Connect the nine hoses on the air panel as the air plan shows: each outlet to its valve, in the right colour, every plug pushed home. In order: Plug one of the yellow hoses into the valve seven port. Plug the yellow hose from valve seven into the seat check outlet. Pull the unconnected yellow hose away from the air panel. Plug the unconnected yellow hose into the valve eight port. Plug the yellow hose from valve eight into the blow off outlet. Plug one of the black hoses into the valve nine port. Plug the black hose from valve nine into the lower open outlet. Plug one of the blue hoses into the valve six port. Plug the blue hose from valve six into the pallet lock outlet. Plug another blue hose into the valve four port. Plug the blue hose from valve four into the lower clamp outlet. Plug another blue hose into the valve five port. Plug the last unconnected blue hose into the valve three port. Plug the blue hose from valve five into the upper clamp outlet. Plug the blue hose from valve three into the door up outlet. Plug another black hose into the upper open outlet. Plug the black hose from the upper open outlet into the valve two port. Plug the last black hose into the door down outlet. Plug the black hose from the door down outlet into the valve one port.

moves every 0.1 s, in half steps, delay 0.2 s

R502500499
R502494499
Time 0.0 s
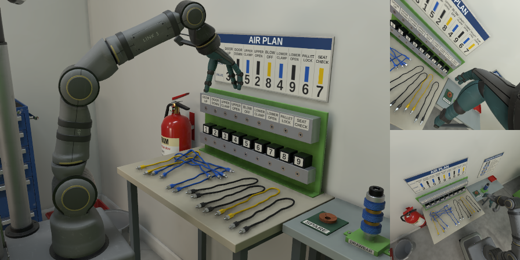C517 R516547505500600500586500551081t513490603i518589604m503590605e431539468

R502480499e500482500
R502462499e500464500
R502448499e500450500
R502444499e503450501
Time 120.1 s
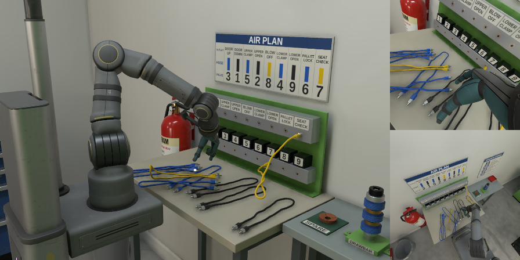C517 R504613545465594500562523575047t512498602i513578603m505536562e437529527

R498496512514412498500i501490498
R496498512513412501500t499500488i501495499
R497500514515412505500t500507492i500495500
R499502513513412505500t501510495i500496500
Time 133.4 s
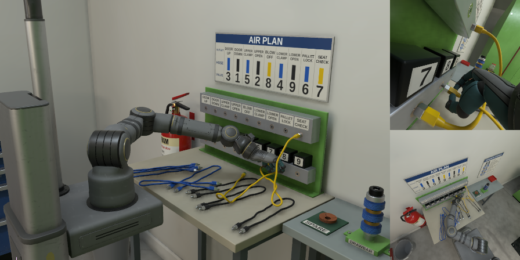C517 R571632557553585509561470427002t515528590i515548592m505538552e451588568

Rt504522485i505480484
Rt504524483i505478482
hold
R505498502
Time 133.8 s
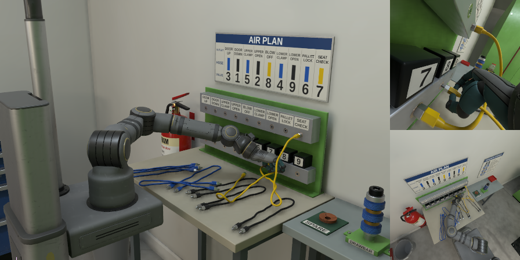C517 R571632557553585509561470427002t515529590i515548591m505538552e451587568

R506498504
hold
hold
R504500505507500495500
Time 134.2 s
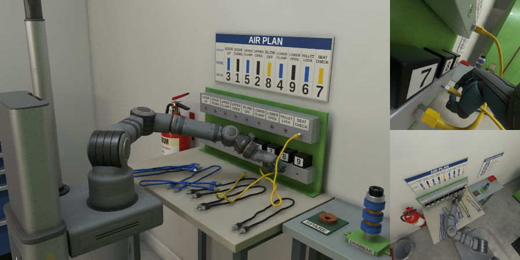C517 R571632557553585509561470427002t514529590i516548591m505538552e452587567

R504500505511500489500
R505500507513500484500
R508498508515502483500
R509498511513502484500
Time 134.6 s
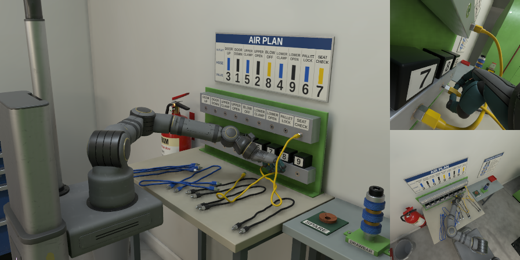C517 R571632558555583511560471426001t514529590i516548591m505538552e451588568

R511496515511502485500
hold
R507496512504500494500
hold
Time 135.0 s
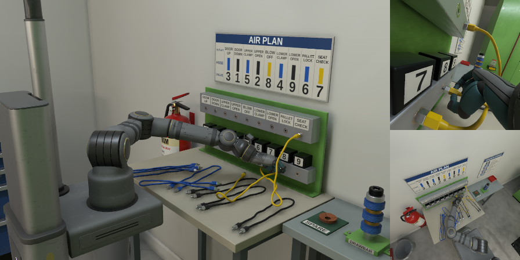C517 R572632558563576516556470422001t512530589i515548592m505538552e450592568

hold
hold
R506496515502506499500
R506496519501514497500
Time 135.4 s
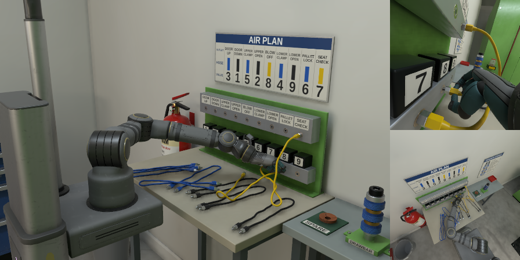C517 R572632558565574517555471422001t511530589i515549592m505538552e449593568

R507496523501516497500
R510498524501516497500t510522485i506477481
Rt508523484i506475480
hold
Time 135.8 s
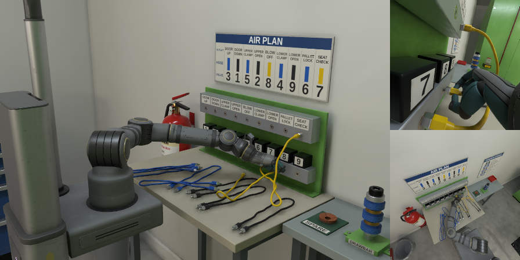C517 R572631559566574513548471418000t510531589i515549592m505538552e450598568

R508498514499500498500
hold
hold
R505498513
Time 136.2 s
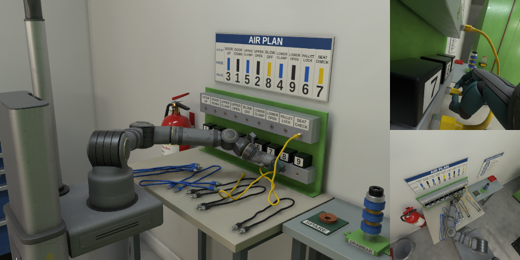C517 R573631560567573510544471415000t510531589i515549592m505538552e451600567

R506500515501500497500
hold
R509500516501502497500
hold
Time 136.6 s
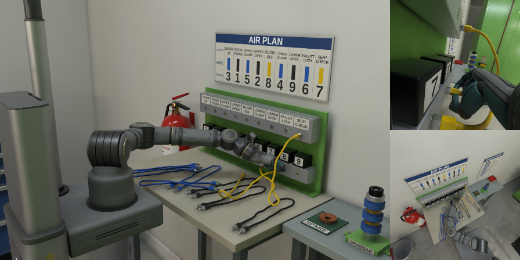C517 R573631560568573509543471415000t509531589i515549592m505538552e451601567

hold
hold
R502500506500498500500t509522485m500499501
R499500498500500500500t508516491i504481486m500499502
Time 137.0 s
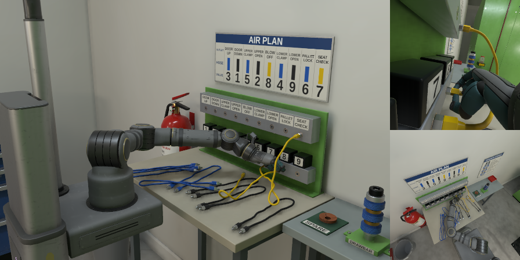C517 R573631560569572508541471414000t509531588i515549592m505538552e452602567

R498500496t506503500i501496496m500497505
Rt505492502i499507499m500500506
Rt505490502i499509499m500499507
Rt504490502i499509500m500500505
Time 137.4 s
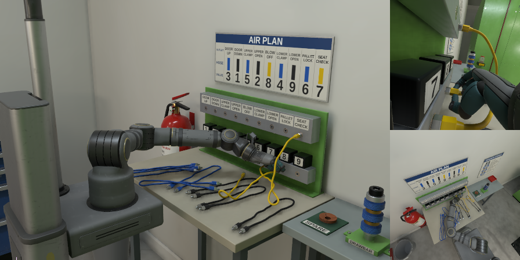C517 R573631560569572508541471414000t510530589i516549592m505537554e451601567

R496496495t501495500i499504500m500500504
R488492488t500499499m500501505
R475482478t499501499i500499500m500501505
R460472471
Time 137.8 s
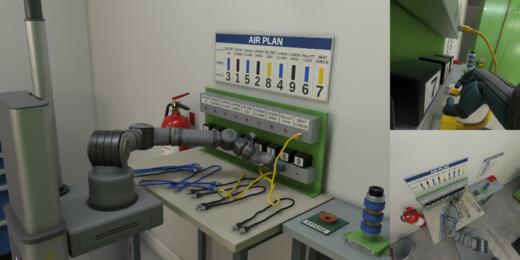C517 R572631560569572508541470414014t515520591i514559591m505536560e450601567

R441468488m500501500
R421468507m500500498
R404472519
R398474517501498502500
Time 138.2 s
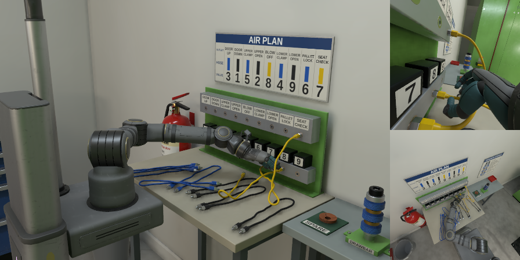C517 R566627556569572508541471414014t514521590i514558591m505537564e443597569

R423474513502490506500
R458472513506478508500
R488474529507460517500
R504480546509446522500
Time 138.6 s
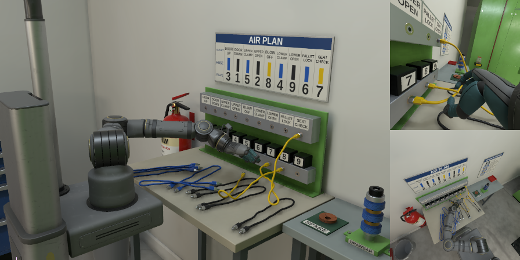C517 R549622559568573511544472415013t514521590i514558591m505537563e426594568

R511490558509438527500
R513500562507436527500
R508518562505436528500
R501534558505438526500
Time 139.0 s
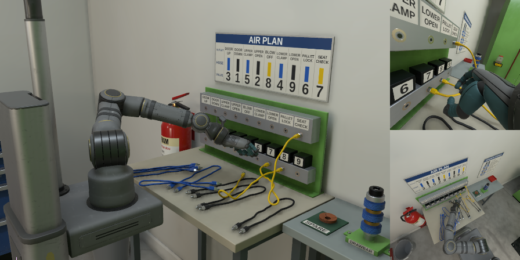C517 R547619567552579532570483430013t514521590i514558591m505537562e428567564

R488550540504448520500
R476560521503462512500
R470560502503478507500
R472552495
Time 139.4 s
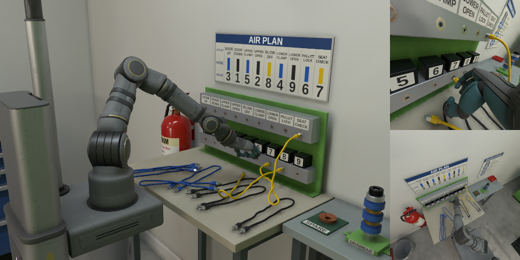C517 R547626578523585548592497460013t514521590i514558591m505537562e450542546

R484534492501496502500
hold
hold
hold
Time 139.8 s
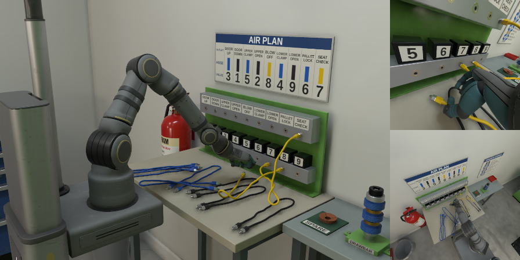C517 R542635578517585551595500469013t514521590i514558591m505537562e459540539

R499500498
hold
R501504502
R508524518501498502500
R513546536501496502500
R513556540
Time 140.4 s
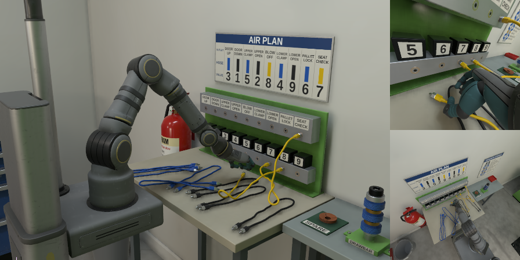C517 R541636577516585550595500470013t514521590i514558591m505537562e460540539

R509548531500498500500
R504534516
R502524506
R502514499e512506497
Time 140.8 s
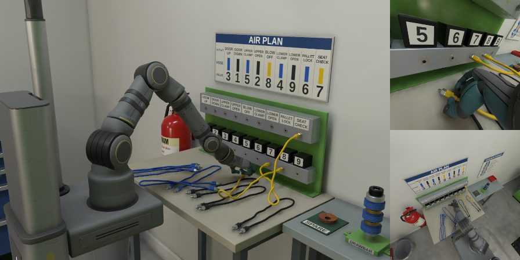C517 R543644584515585551596501471013t514521590i514558591m505537562e464547544

hold
hold
Ri500500501
Rt500500501
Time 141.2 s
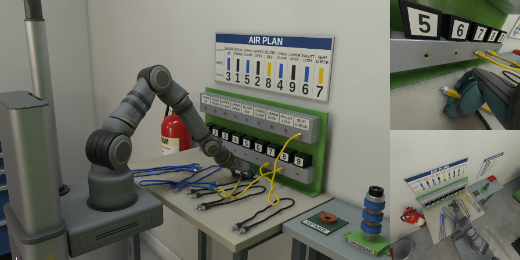C517 R544647584515585551596500471013t514521590i514557591m506537562e466548545

Rt500502501i500498501
Rt500505500i500495500
hold
Rt500501500i501495500
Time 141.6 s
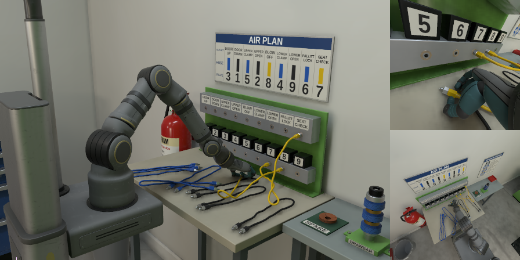C517 R544647584515585551596500471013t515521591i514557591m506537562e466548544

Rt499498500i500495500
hold
Ri500495500
Ri500496500
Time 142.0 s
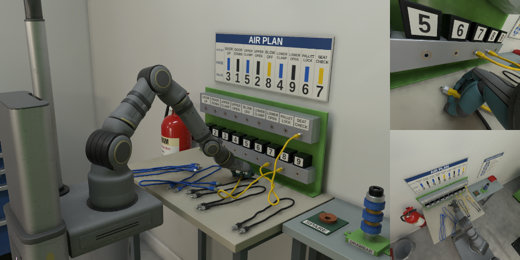C517 R544647584515585551596500471008t515523590i515551591m506537562e466548544

Rt499500500i500500501
Rt501511496i502492495m500500499
Rt502521491i504484488m500500497
Rt503526485i505478482
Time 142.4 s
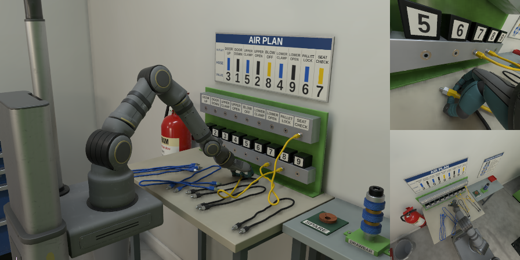C517 R544647584515585551596500471007t515522590i515547592m506536562e466548544

Rt503525485m500500497
Rm500500497
Rt503525484i505478483
Rt503525483m500500497
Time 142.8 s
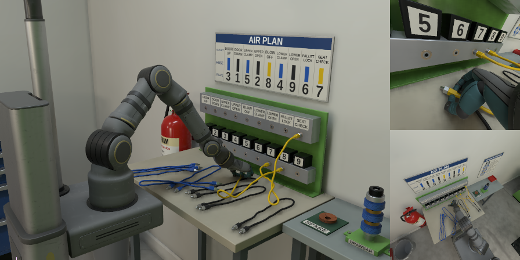C517 R543647584515585551596500472003t515526590i516546590m506537559e466548544

R502502499t503525483i506477481
hold
Rt503526483i506476481m500500498
R502498499
R502492499
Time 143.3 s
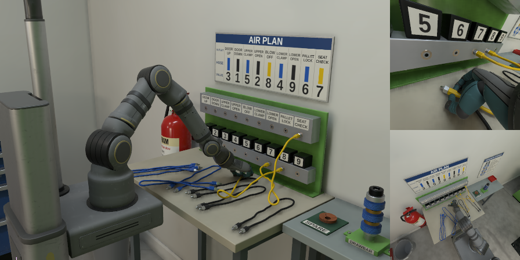C517 R543647584515585551596500471002t515527590i516546591m506537555e466548544

R502484499t503526481i506476479m500501498
R502476499t503523485i505478483
R500468500t502520488i504481486m500501498
R500460500t502516491i503484490
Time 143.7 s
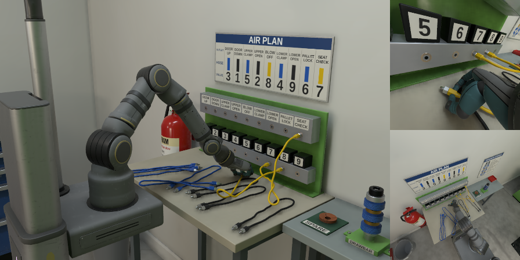C517 R544646584515585551596500471002t515527591i516546592m506538553e466548544

R499450498t502514493i503486492
R499438498
R496416500
R491396499
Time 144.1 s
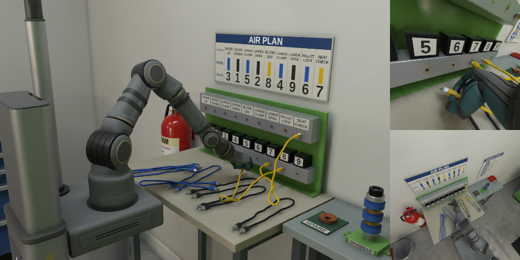C517 R543638584515585551596500471003t514526591i515546592m506538551e462544543

R486384502
R481384501500502500500t503518490i504484490m500500501
R476394504498516501500t503521488i504482487
R473402507496534502500t504523486i505480485
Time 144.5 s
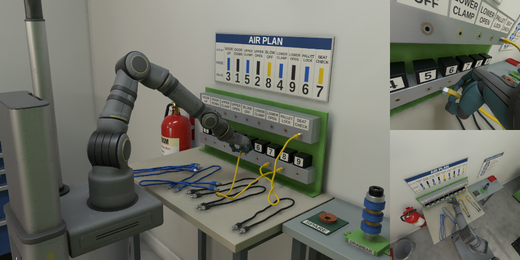C517 R541619584515585551596500472004t514526591i516546592m506538551e450539541

R472412516494552502500t504525484i505479483
R476424521494564500500t505527481i506477480
R487446525492568501500t505528480i506477479e462622585
R499466529493564503500e508610570
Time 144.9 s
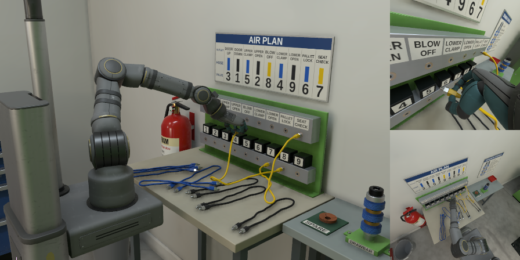C517 R537602586524586545587502451003t513526591i516545592m506538552e431545550

R512488530494548502500t506527481
R522502526496530502500
R520504516498514501500
hold
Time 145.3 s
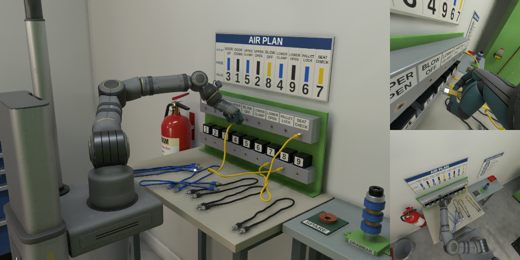C517 R537596591536588531565500424002t512527591i516545592m506538552e428563563

Rt507525483i506477481
Rt506522486i504480485m500500499
Rt506518490i504484489
Rt505514493i503487492
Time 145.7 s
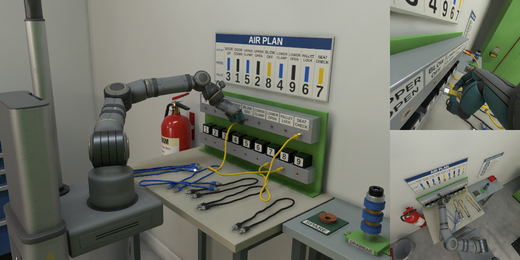C517 R539597592537588529562500421002t512527591i516545592m506538552e432566564

hold
Rt504515492m500500501
hold
hold
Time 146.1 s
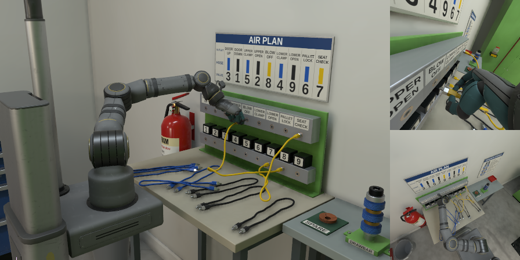C517 R539597592537588529562500421003t514526591i516545592m506538551e432566564

hold
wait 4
R505498502500508500500
R509498505502516499500
R511498506501522497500
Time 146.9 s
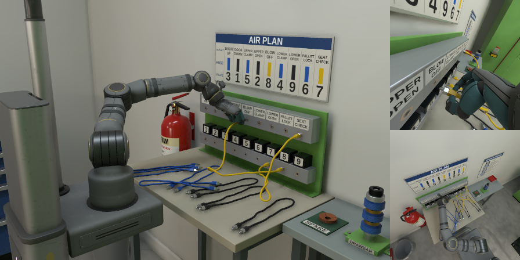C517 R539597592537588529562500421003t514526591i516545592m506538552e432566564

R513500505501520497500
R510500504501514497500
R510500504
R508498503
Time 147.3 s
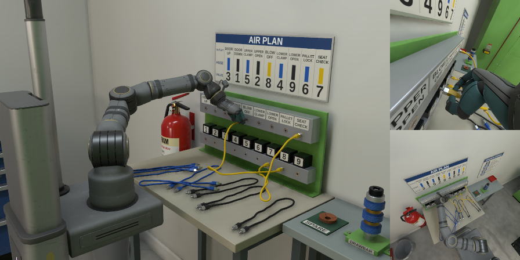C517 R540597593542587525552500414003t514526591i516545592m506538552e437569566

R508498503
R507498501
R505496502
R505496502t505517491i503486491
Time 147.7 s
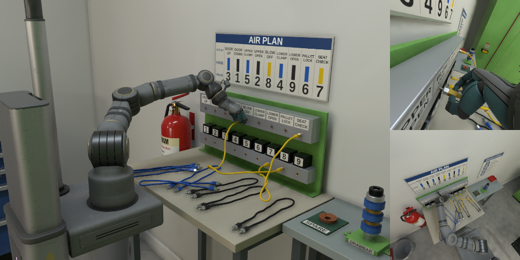C517 R542597594543587525550500414003t514526591i516545592m506538552e439570566

Rt505519489i504484489
Rt505522487i504482487
Rt506524485i505480484
Rt506526483i505478482
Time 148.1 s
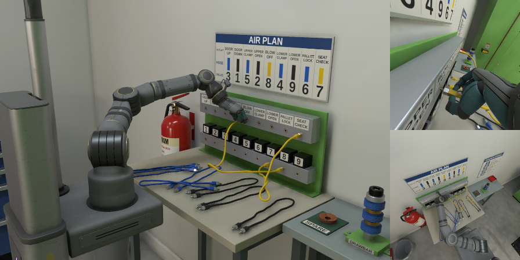C517 R542596594543587525550500414003t513526591i516545592m506538552e440570566

R503498501502500499500t506528480i506477479
R503498501504502494500
R504498500508506488500t507527480
R505498502511508480500
R507498506512510478500
R510498509510512478500
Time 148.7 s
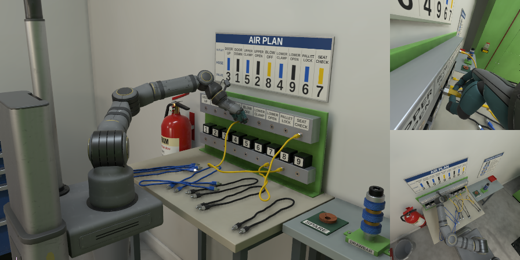C517 R542596594546585526549500413003t513527591i516546592m506538552e438571566

R512496512509512481500
hold
Rt507527481i506475477
hold
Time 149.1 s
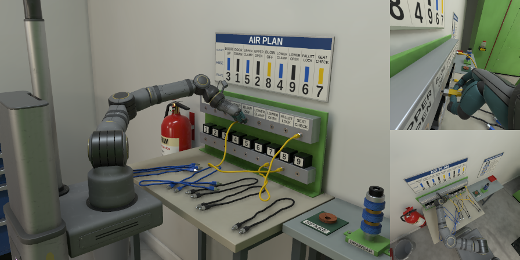C517 R543596595558577527543500410002t511528591i516546592m506538552e436575567

hold
hold
hold
R505500511503504497500
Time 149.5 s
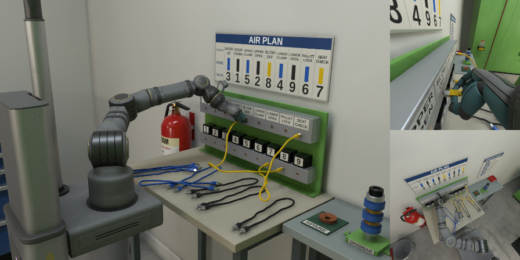C517 R544596595560575527541500409001t509529590i516546593m506538553e436576568

R506502515504508494500
R508502518503510492500
R510502520502510495500
R510500518
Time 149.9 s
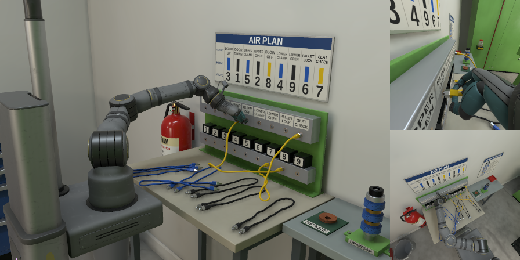C517 R544596595562574526539501408000t508529590i516546593m506539553e437577568

hold
hold
R503500512499498498500
hold
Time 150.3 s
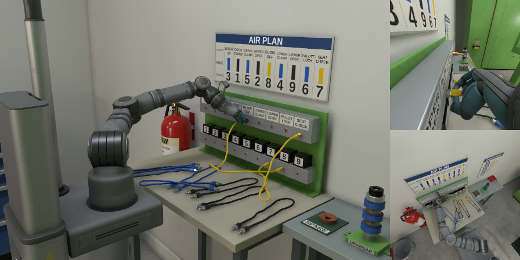C517 R545596597565572524534501406000t507530589i516546593m506539552e439578568

hold
R504498514
R504498516
R507498517
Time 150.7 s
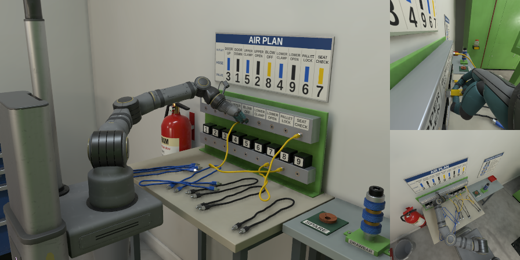C517 R545596597565572523533500406000t507530589i516546593m506539552e439579568

R508498518
hold
hold
hold
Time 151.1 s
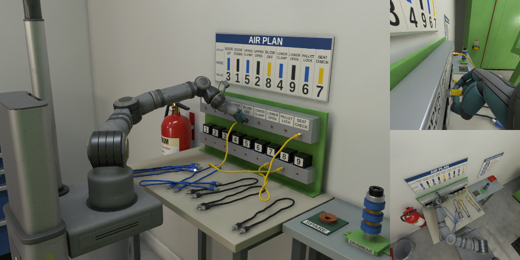C517 R545596597565572523533500406000t506531589i516547593m506539552e440579568

R503498507500498500500t511521486i506476479m500499501
R499498498500500500500t509510494i503488490m500499503
R498498496t506497500i499504497m500497506
Rt506492502i499511499m500498509
Rt507491501i499511499m499499509
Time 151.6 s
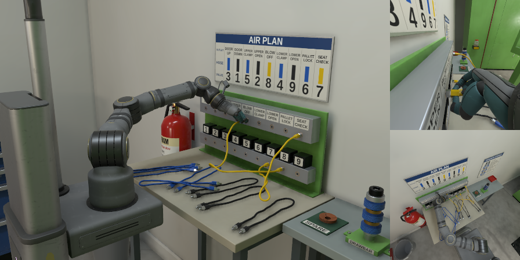C517 R545596597565572523533500406000t507530590i515547592m506538553e439578568

R501500497t505492501i499509500m499501507
R498494494t502497500i499502500
R492484490i500499500m500501504
R481468480t499501499m500501502
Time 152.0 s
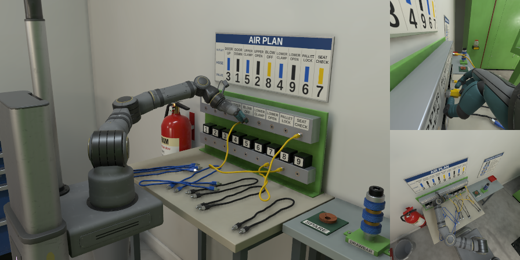C517 R544596597565572523533500406015t515520591i514559591m505536562e439578568

R471456471500502500500i500499500m500500499
R471462462501512502500t500501500
R479478455502524506500m500500498
R493494436511542511500
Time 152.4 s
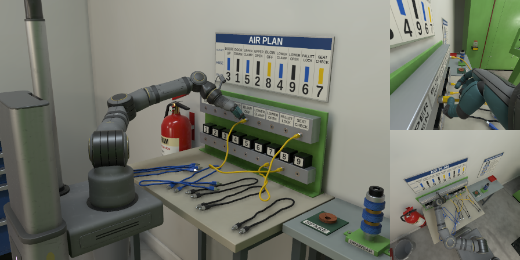C517 R540590593565572522532500405014t514521590i514558591m505537564e435576568

R501504419521554515500
R506512406531560513500
R507518402537560511500
R508522401536560504500
